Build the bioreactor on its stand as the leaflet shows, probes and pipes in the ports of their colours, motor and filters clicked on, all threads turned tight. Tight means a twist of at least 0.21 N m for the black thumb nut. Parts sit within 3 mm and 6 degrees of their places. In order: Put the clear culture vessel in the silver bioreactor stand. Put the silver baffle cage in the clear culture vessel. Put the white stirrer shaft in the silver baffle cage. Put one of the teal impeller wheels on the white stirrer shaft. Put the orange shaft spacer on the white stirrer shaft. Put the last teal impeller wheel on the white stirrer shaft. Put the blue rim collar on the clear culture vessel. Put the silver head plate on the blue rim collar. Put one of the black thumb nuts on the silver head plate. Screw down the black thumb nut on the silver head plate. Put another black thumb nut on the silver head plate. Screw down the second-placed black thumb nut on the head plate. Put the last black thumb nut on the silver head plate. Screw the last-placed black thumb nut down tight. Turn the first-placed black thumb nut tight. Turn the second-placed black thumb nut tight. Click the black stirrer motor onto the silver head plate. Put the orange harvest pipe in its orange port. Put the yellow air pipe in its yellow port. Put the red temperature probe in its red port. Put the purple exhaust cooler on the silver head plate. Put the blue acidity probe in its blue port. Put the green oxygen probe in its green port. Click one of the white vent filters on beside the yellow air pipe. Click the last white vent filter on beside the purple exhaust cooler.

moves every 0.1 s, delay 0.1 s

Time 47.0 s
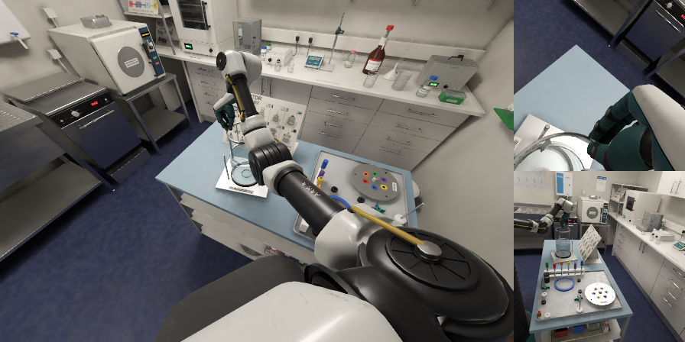C550 R473601391511598484404515526000t514541624i519553625m504553625r488545619l472550609e509583325 E475550

R499498497499497500500
R500498498499497500500
R499498498
hold
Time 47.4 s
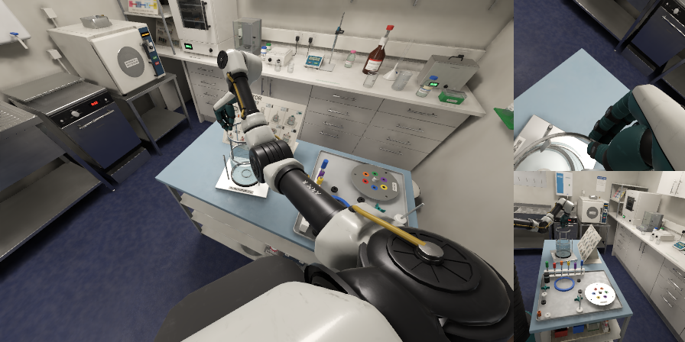C550 R473601390511598483403514521000t514541624i519553625m504553625r488545620l472550609e510581325 E475550

hold
hold
R500499497501500499500
R500501497
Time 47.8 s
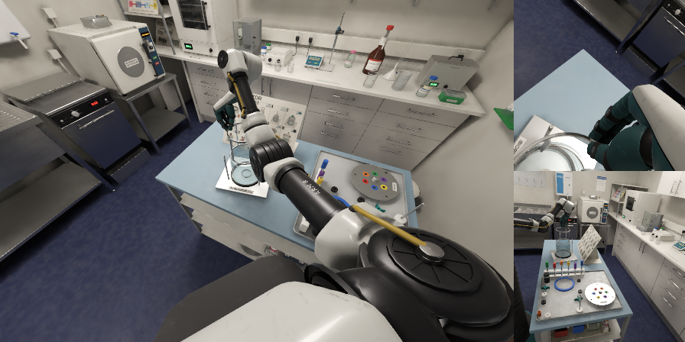C550 R473602390511598482403514521000t514541624i519553625m504553625r488545620l472550609e510581325 E475550

R499503497
R499503498
R499503498
R500503499
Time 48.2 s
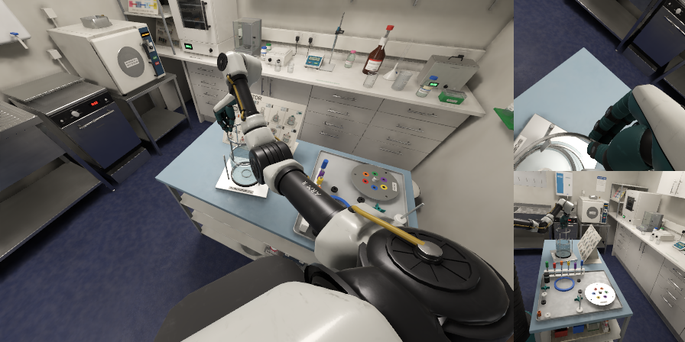C550 R473603390511598483403515521000t514541624i519553625m504553625r488545620l472550609e509582325 E475550

R500503498
R500503498
R500503498
R499502498
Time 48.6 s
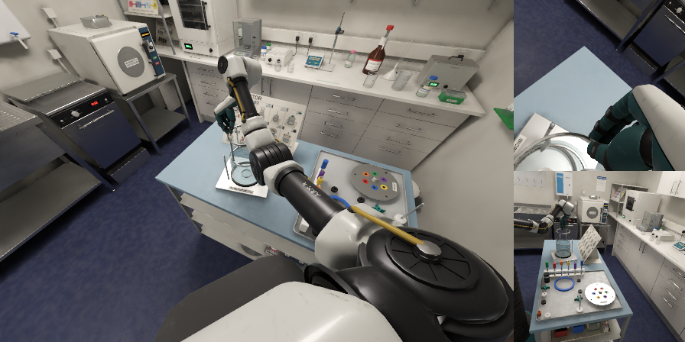C550 R473605390511598483403515521000t514541624i519553625m504553625r488545620l472550609e510583324 E475550

Ri501483493r501499500
hold
hold
R500502499i499485493r500497498
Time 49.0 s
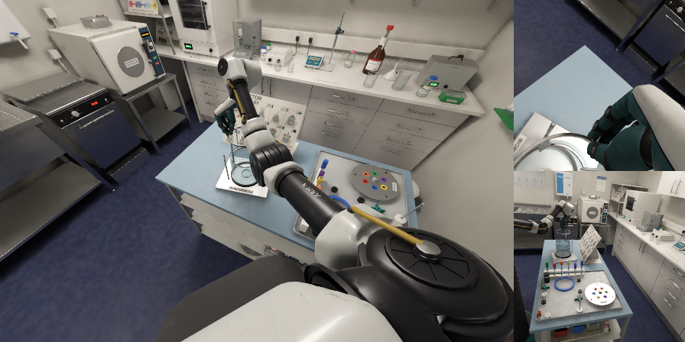C550 R473606390511598483403515521000t514541624i520553625m504553625r488546620l472550609e510584324 E475550

R500508499
R500513498
R499515498500500501500i501483492m500496498r501499500
R499516498
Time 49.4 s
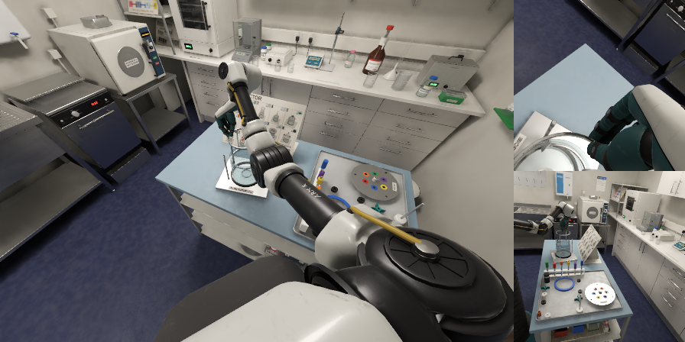C550 R473610390511598483403515521000t514541624i518554625m504553625r488545619l472550609e510585324 E475550

R499517499
R499516499i500485494r500497498
R499516498
R499516498i499487494
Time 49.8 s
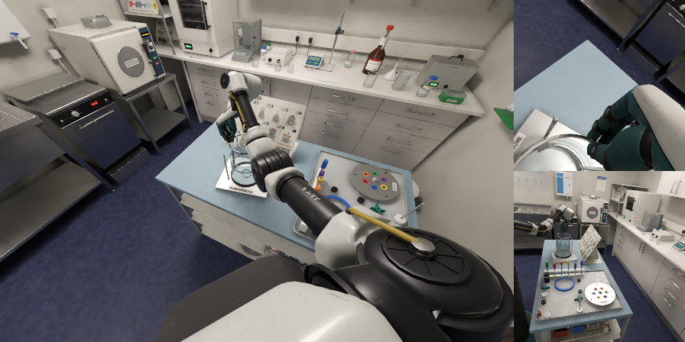C550 R473617390510598483403514521000t515541624i521553625m504553625r488546621l472550609e511588323 E475550

R499517498500500501500i497489495m501496499
R499516498
R500514498i498487494
R500511499t500524489i499484493m500495497
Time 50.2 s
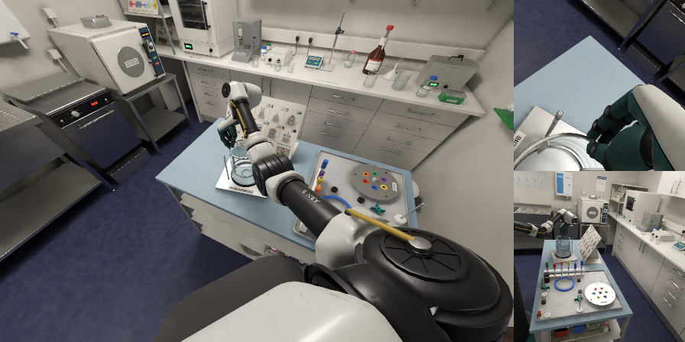C550 R473624390510598482403513521000t515541624i521554625m504553626r487546620l472550609e512591321 E475550

R500510499
R499508498
R499505498499500500500
R499502498
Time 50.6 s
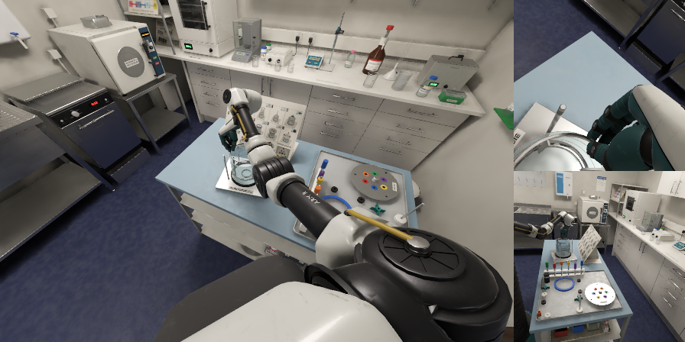C550 R473629390510598483403513521000t515541624i521554625m504553625r487546620l472550609e512592321 E475550

hold
hold
Rt500519492i499489495m500497499r501498499
Rt500507498i500496499m500499500r500499500
Rt500499500i500501500m500501500r500501500l500501500
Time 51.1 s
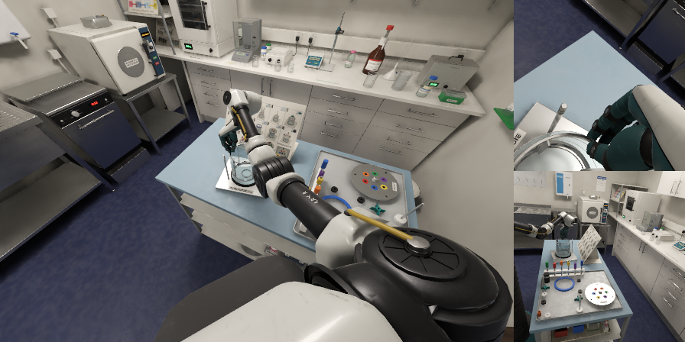C550 R473630390509598482403513520000t515541624i521554625m504553625r487546620l472550609e512592321 E475550

Rt500497500i500503500m500503500r499504500l500504500
Rt500496500i500505500m500506500l499505500
Rt500489500i500512500m500510500r499513501l499515500
Rt500490500i500509500m500512500r500511501l500512500
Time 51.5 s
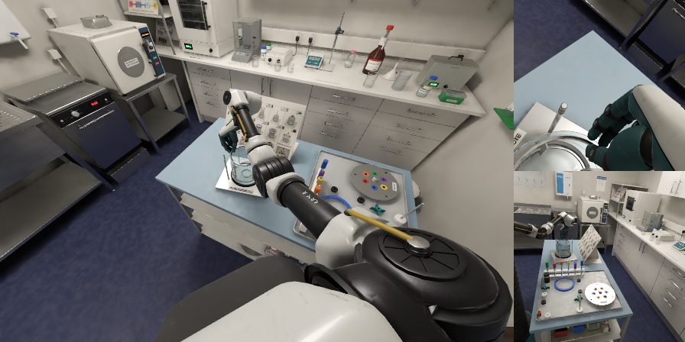C550 R473630390509598482403513520004t515537624i521557625m503556625r487549620l472553609e512592321 E475550

Rt500494500m500507501r500514501l500509500
Rt500498500r501509501l501505500
hold
hold
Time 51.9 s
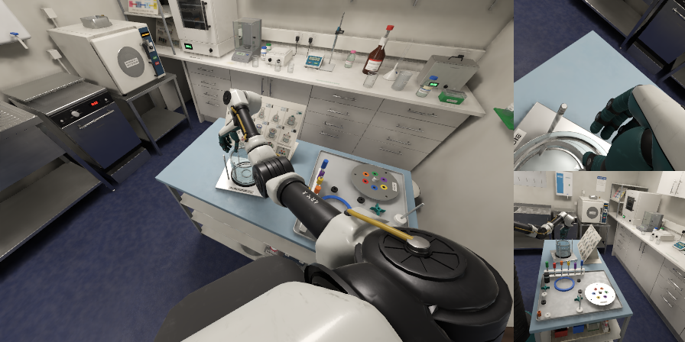C550 R473630390509598482403513520023t515528624i521565625m503566626r487564621l472566609e512592321 E475550

hold
R500487498
R502476499
R513468502502501501500m501500500
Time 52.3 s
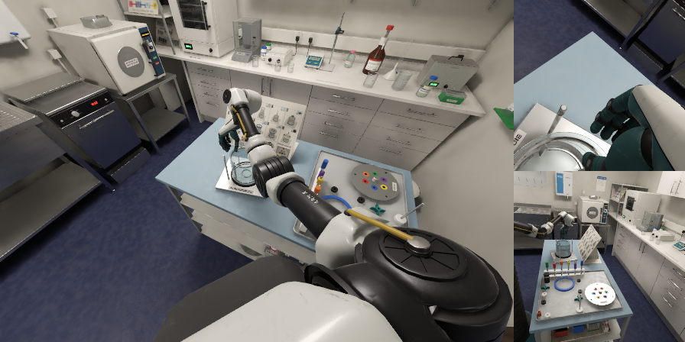C550 R473627390509598482403513520023t515528625i521566625m503566626r487566621l472568609e512592321 E475550

R527470505503501501500
R544478510504502502500
R555487513505502503500
R561496514505502503500
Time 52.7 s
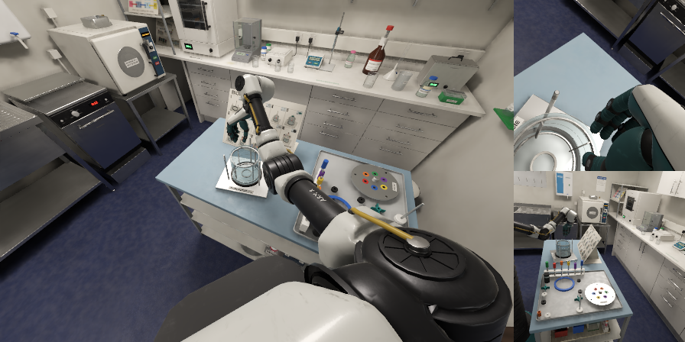C550 R486618394507599486403510523023t515528624i521566625m504566626r487566621l472568609e519592324 E475550

R560500514505502503500
R558504513505502502500
R553506512505502502500
R546509511505501502500
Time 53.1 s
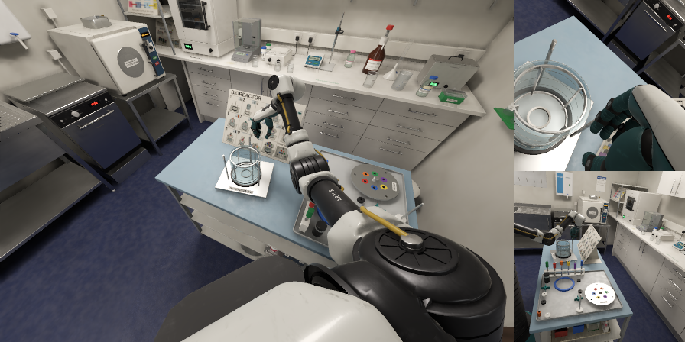C550 R509619400503600493404505526023t515528625i521566625m504566626r487566621l472568609e537595325 E475550

R541510510504501502500
R534511507503501501500
R528511505503501501500
R521510504
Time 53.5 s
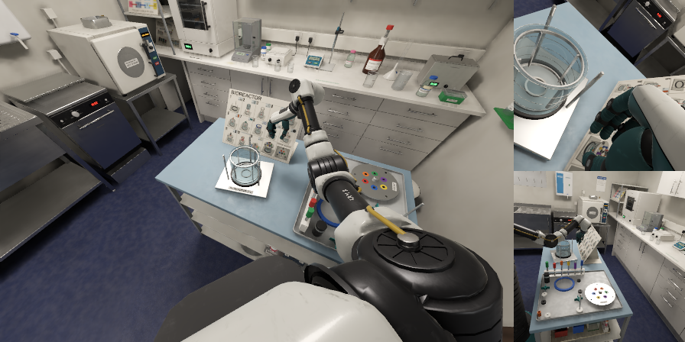C550 R525624404500600498404501528023t515528625i521566625m504566626r487566621l472568609e549594324 E475550

R516508503502501500500
R508503501
R503501498501500500500
R500498498
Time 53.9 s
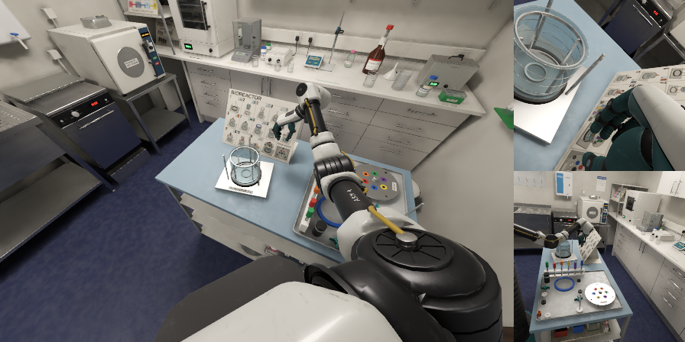C550 R531627406500600500404500528023t515528625i521566625m504566626r487566621l472568609e553594324 E475550

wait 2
Rt500499500i500502500m500499499
Rt499491501i499512502m500492494r500496498l500499500
Rt499477502i497526502m501479476r501482485l503488495
Rt500467500i495532499m502478460r503473464l506475480
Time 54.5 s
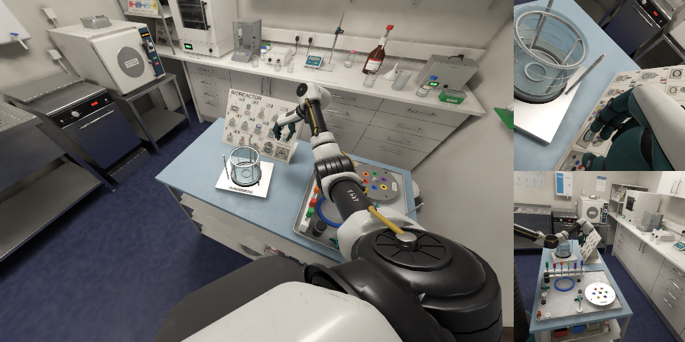C550 R531627406500600501404500528026t515525625i521569626m504564624r487565621l472568609e554594324 E475550

Rt501470497i496526496m502489464r503481454l506474462
Ri497514496m501499477r501493466l503486459
Ri499506498m500500489r500501485l500497474
Rm500500494r500500496l500501489
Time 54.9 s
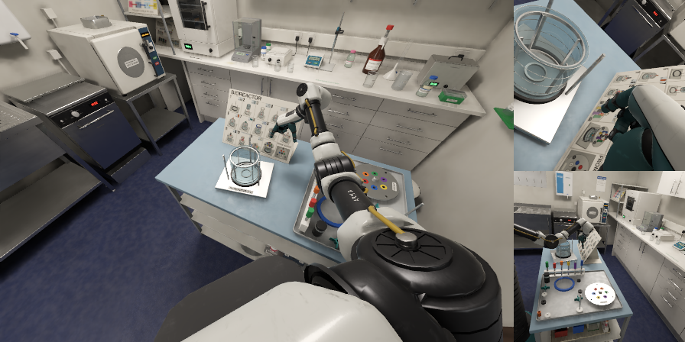C550 R531627406500600501404499528068t515490624i516604624m506544580r490539573l479538571e554594324 E475550

Rr500501496l500500496
hold
Rr500500498 B500500497
Rr500500499 B500500489
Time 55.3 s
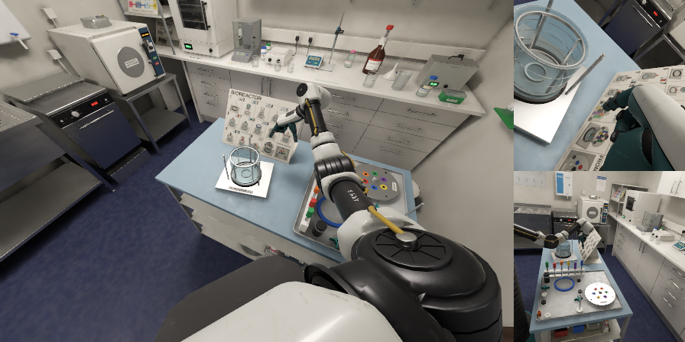C550 R531627406500600501404500528072t515488623i515606624m506544574r490540567l479539560e554594324 E475550

B500500478
B500500467
B500500456
B500500447
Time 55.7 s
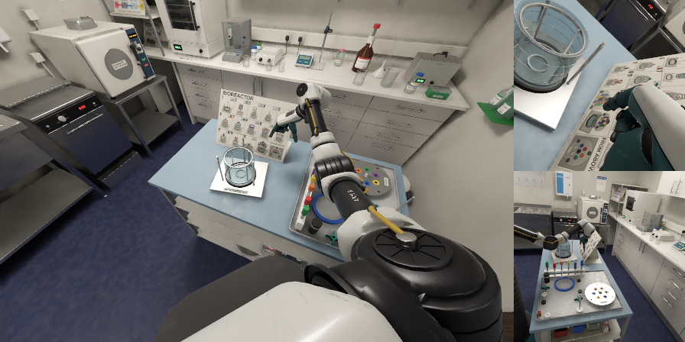C550 R531627406500600501404500528072t515488623i515606624m506544574r490540566l479539559e554594324 E475550

B500500439
B500500432
B500500426
B500500424
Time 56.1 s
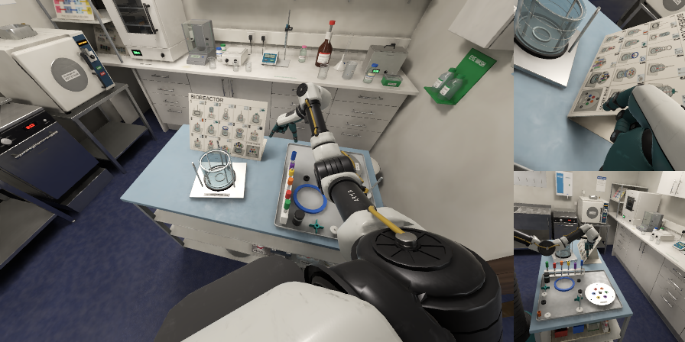C550 R531627406500600501404500528072t515488623i515606624m506544574r490540566l479539559e554594324 E475550

B500500420
B500500420
B500500422
B500500424
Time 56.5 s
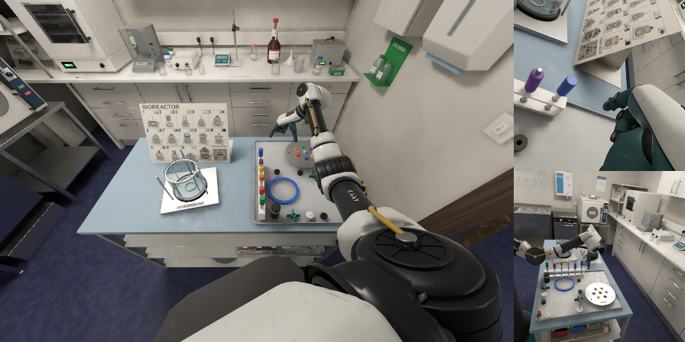C550 R531627406500600501404499528072t515488623i515606624m506544574r490540566l479539559e554594324 E475550

B500500428
B500500436
B500500443
B500500452
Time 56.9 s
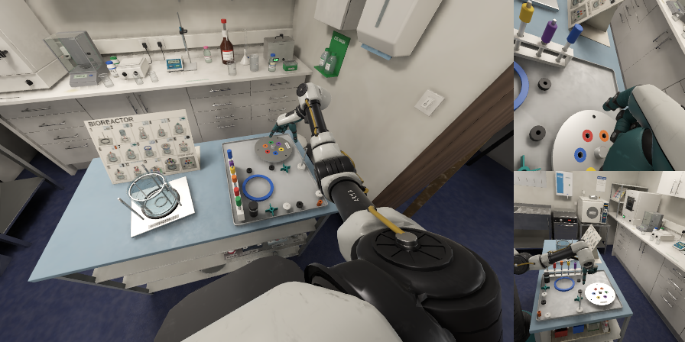C550 R531627406500600501404499528072t515488623i515606624m506544574r490540566l479539559e554594324 E475550

B500500461
B500500472
B500500484
hold
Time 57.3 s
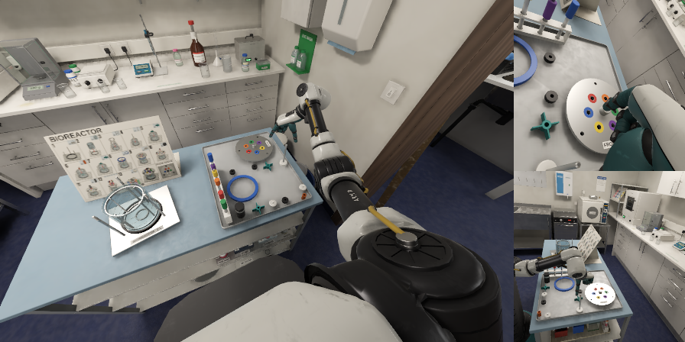C550 R531627406499600501404499528072t515488623i515606624m506544574r490540566l479539559e553594324 E475550

hold
B500500500
hold
hold
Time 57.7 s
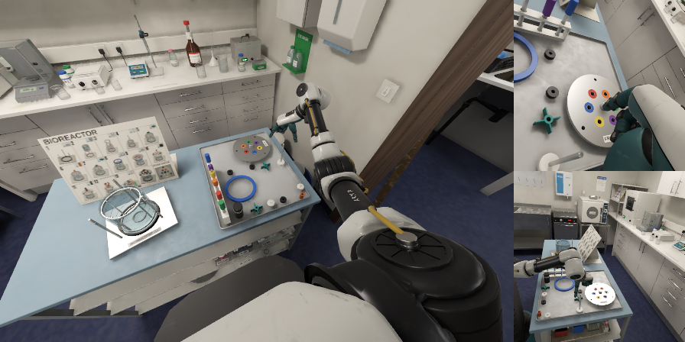C550 R531627406500600501404499528072t515488623i515606624m506544574r490540566l479539559e554594324 E475550

hold
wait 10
R504498499500501500500t500508502i500492502
R507497500500502500500t500516502i500482502
R507497499500502500500t500515501
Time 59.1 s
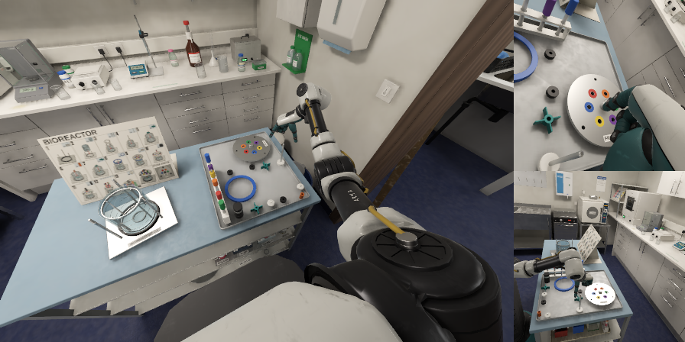C550 R531627406500600501404500529069t515490623i515604624m506544574r490540566l479539559e554594324 E475550

Rt500510500i500489500
Rt500508499i500489499
Rt500511500i500489500
Rt500511500i500488500
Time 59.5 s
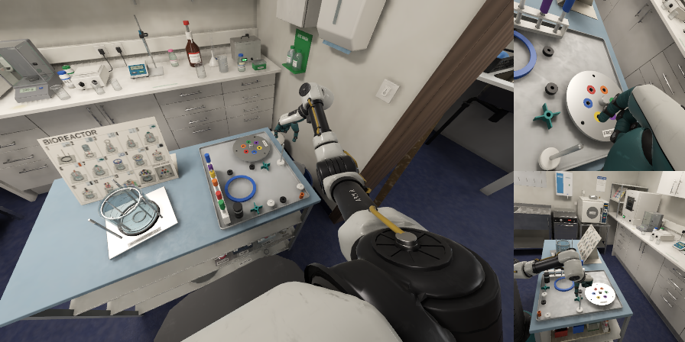C550 R533627406500600500405499530043t515506625i515584625m506544574r490540566l479539559e555594324 E475550

Rt500511500i500490500
Rt500509500i500495500
Rt500500499i500497500
Rt500509498i501487497m500500498r500500498l500501499
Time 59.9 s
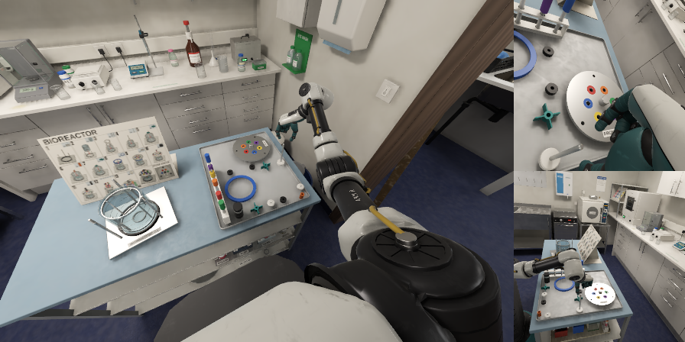C550 R533627406500600500405500530023t515520625i515572625m506544574r490540566l479539559e555594324 E475550

Rt500503499i500496499m500500499r500500499l501500500
Rt501514497i501489497m500500498r500500498l501500499
Rt500500501i499503501m500500501r500500501l500500501
Rt500507499i500494499m500500499r500501499l500500499
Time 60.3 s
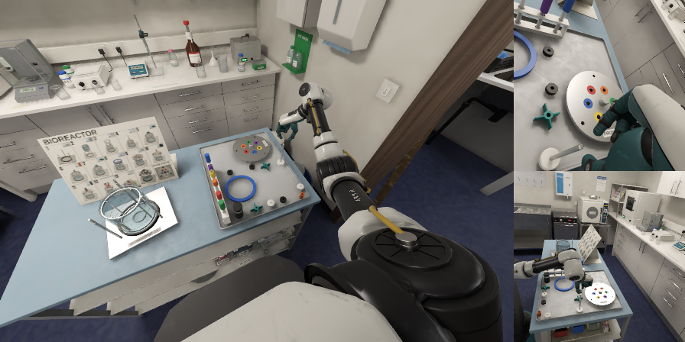C550 R533627406500600500405500530012t516526623i516564624m506544573r490540565l479539559e555594324 E475550

Rt499494502i499508502m500500502r500500501l500500501
hold
hold
R499504498
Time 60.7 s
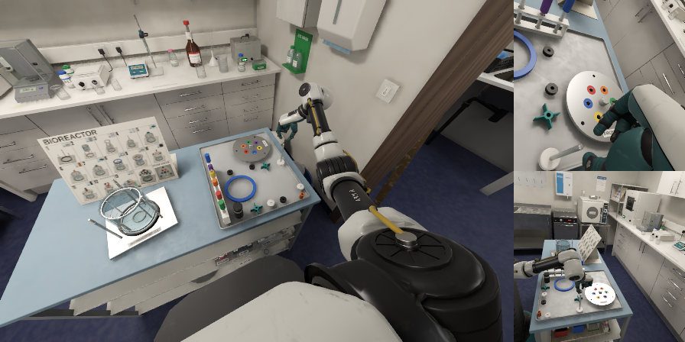C550 R533627406500600500405500530014t515526624i515567625m506543574r490540565l479539559e555594324 E475550

R498509498499500499500
R498514498
R499515499
R500515498
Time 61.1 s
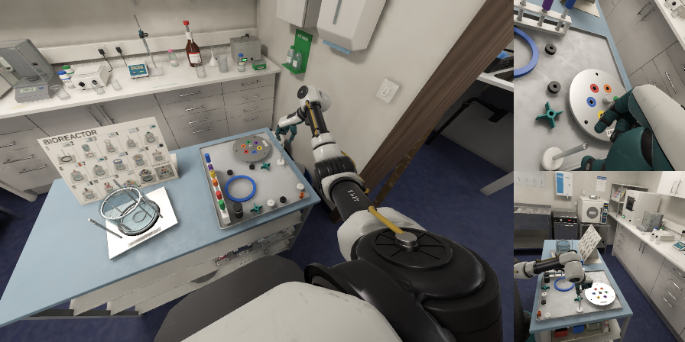C550 R533630406500600499405500530018t515524625i515569625m506543575r490540566l479539559e554594324 E475550

R500513498
R500510498
R500509498
R499506498
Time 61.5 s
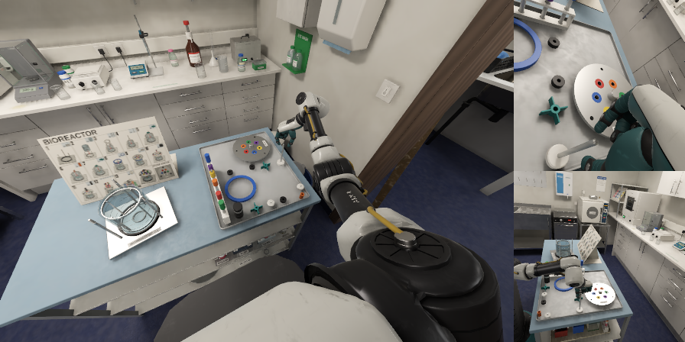C550 R533637406500600499405501530018t515524625i515569625m506543575r490540566l479539559e553595323 E475550

R499505498
hold
hold
hold
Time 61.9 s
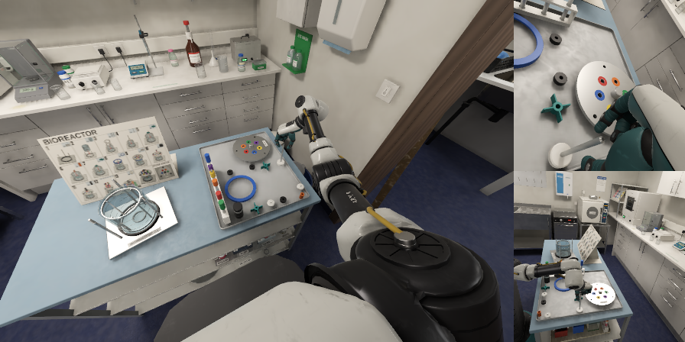C550 R533640406500600499405501530018t515524625i515569625m506543575r490540566l479539559e553596323 E475550

Rt500506500i500496500
hold
Rt500506500i500495500
Rt500505500i500495500
Rt500504500i500495500
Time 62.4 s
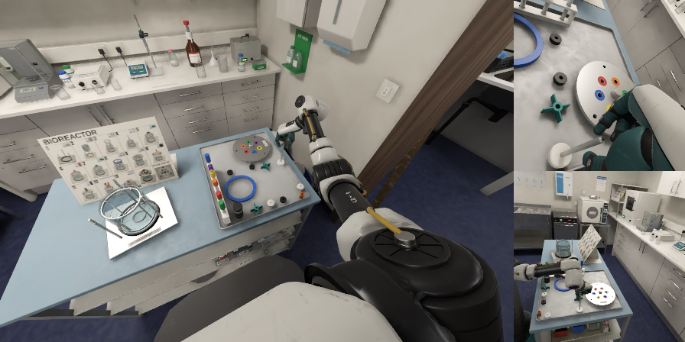C550 R533639406500600499405501530010t515529625i515565625m506543574r490540566l479539559e553596323 E475550

Rt500505500i500495500
Rt500505500i500495500
Rt500505500i501495500
Rt500505500i501495500
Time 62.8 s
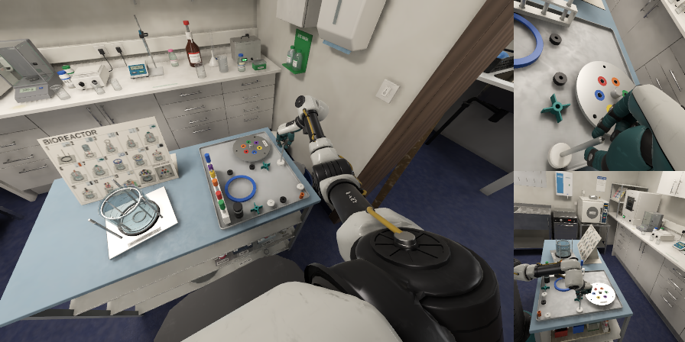C550 R533639406500600499405501530001t515535625i516559626m506543574r490540566l479539559e553596323 E475550

Rt500505500i500497500
Rt500504498i500495498m500500499
Rt501510496i502488496m500500497r500501498l500500498
Rt502516493i503483493r500500497
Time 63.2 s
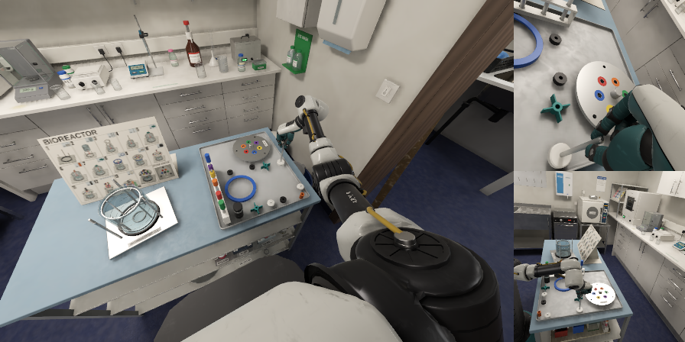C550 R533639406500600499405501530000t515538625i516557626m506543574r490540566l479539559e553596323 E475550

Rt502517493m500500497r500500497l501500497
Rt502518493i503483493m500500497r500500497
Rm500500497r500500497l501501497
Rm500500497r500500497
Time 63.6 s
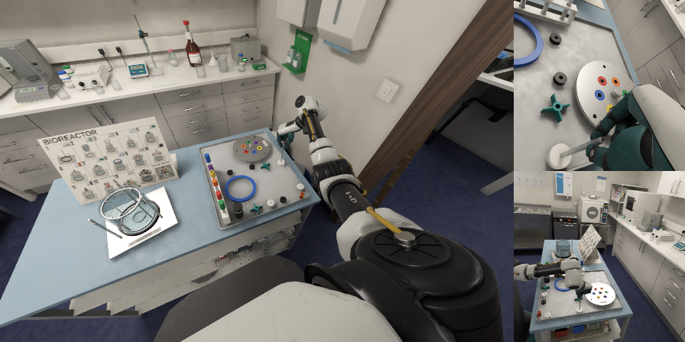C550 R533640406500600499405501530000t515538624i516555625m506544570r490540562l479539556e553596323 E475550

Rm500500497r500500497l500500498
Rm500500497r500501497l500500498
R499497498
R499492498t503517494m500500497r499501498l500501498
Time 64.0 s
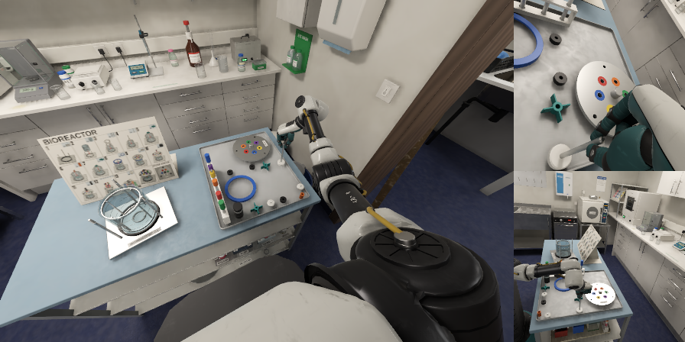C550 R533640406500600499405501530000t514538624i516555625m507544567r490540559l479540553e553596323 E475550

R499485498
R500478497500501500500
R500473496500502500500m500501498r500501499l500501499
R500468491500506500500
